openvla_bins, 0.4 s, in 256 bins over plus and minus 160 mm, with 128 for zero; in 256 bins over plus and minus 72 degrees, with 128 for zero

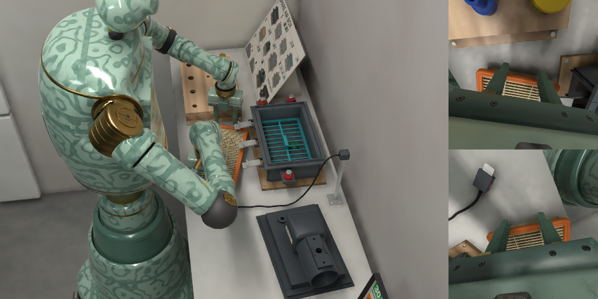R -49 103 1775, 1 70 72, -98 -13 14, 50. L 5 -103 1975, 1 70 72, 98 13 -14, 50. Base. Camera 1397, -1 -70 -72

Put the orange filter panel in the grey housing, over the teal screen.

129 123 138 128 128 128 116 126 138 123 128 128 128 116 128 128 128
